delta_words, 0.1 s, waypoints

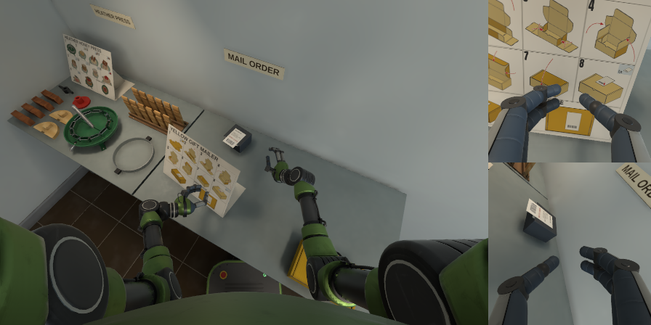R 124 839 522, -29 27 92, 40 -84 37, 29, tips 0 -24 146, 12 23 147, -12 23 147. L -190 896 361, 50 45 74, 83 -1 -55, 26, tips 0 23 145, 12 -20 146, -12 -21 146. Base. Head 0 60. Camera 1036, 0 87 50, 100 0 0

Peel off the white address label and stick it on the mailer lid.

R left 1 up 1 near 1 tipaway 0 open 1t500500500i500500500m500500500 L left 1 near 1 tipaway 0 open 1t500500501i500500500m500501500 B568542569 E497500
